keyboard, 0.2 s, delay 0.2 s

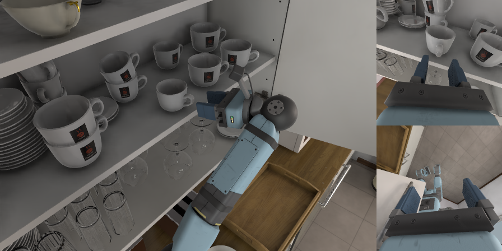R 860 586 679, 0 100 0, 100 0 2, 94. L 32 389 544, -85 18 49, 50 2 87, 45. Camera 714, -2 64 77, 100 4 0

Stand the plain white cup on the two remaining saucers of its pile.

L> r1 s1
